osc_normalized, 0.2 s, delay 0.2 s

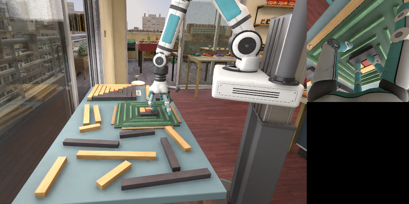R 419 21 44, 0 0 -100, 90 43 0, 54, tips 0 -34 147, 110 -36 132, 20 28 147, -21 28 146, -109 -35 133. Base. Camera 180 906 424, 27 -89 -36, -95 -30 3

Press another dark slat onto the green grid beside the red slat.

[-0.007, 0.001, -0.080, 0.000, 0.000, 0.000, 0.34, 0.000, 0.000, 0.000, 0.000, 0.000, 0.000, 0.000, 0.000, 0.000, 0.000, 0.000, 0.000, -0.008, -0.004, -0.011, 0.000, 0.000, 0.000]
